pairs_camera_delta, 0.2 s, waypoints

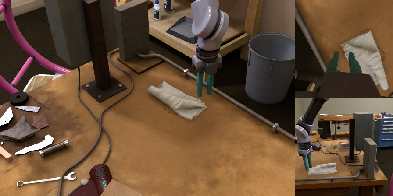R 185 -20 1113, 4 76 65, -96 20 -17, 22. Camera 1514, -4 -76 -65

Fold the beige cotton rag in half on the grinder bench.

position x=-10 y=-15 z=+0 rotation rx=-0.4 ry=-7.3 rz=-6.2
